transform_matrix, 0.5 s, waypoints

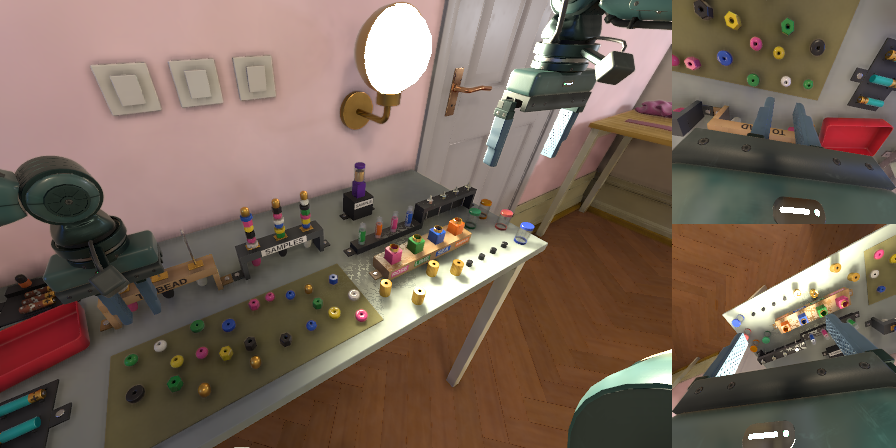R 439 -444 1032, 0 0 -100, 0 100 0, 110. L 455 179 851, 1 0 -100, -21 98 0, 28. Base. Camera 113 -26 1208, 77 -24 -59, -30 -96 0
right matrix: -1.000 0.000 0.000 0.439 0.000 1.000 0.000 -0.444 0.000 0.000 -1.000 1.032; gripper: 0.110
left matrix: -0.977 -0.211 0.012 0.455 -0.211 0.977 0.002 0.179 -0.012 -0.001 -1.000 0.851; gripper: 0.028
base: 0.000 0.000 0.000

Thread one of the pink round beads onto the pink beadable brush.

right matrix: -1.000 0.000 0.000 0.439 0.000 1.000 0.000 -0.445 0.000 0.000 -1.000 1.032
left matrix: -0.989 -0.146 0.009 0.409 -0.146 0.989 -0.007 0.111 -0.008 -0.008 -1.000 0.808; gripper: 0.027
